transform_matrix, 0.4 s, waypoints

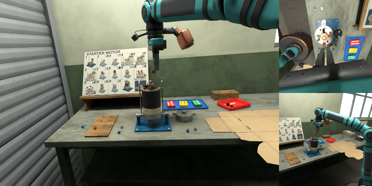R 715 10 285, 0 0 -100, 96 -29 0, 8. Camera 61 352 385, 90 -35 -28, -38 -92 -8
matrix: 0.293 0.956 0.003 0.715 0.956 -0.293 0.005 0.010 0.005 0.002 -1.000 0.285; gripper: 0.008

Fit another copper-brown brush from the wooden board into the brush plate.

matrix: 0.431 0.902 -0.004 0.710 0.902 -0.431 -0.001 0.003 -0.003 -0.004 -1.000 0.247; gripper: 0.000
